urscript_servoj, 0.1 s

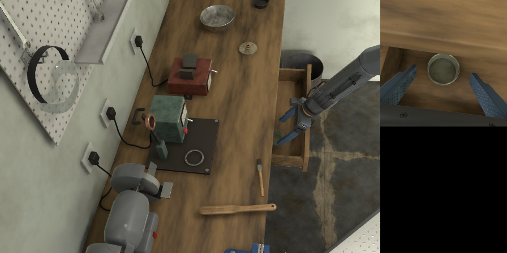R joints -10 35 118 -89 -18 -122, 653 188 82, 38 38 -85, 71 -71 0, 108. Torso joints 590. Camera -90 925 1510, 56 -25 -79, -56 -82 -14
servoj([-0.1700, 0.6134, 2.0576, -1.5593, -0.3128, -2.1210])
rq_move(40)
set_torso([0.590])

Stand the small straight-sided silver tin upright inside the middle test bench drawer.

servoj([-0.1321, 0.4855, 2.1325, -1.6990, -0.3467, -2.0008])
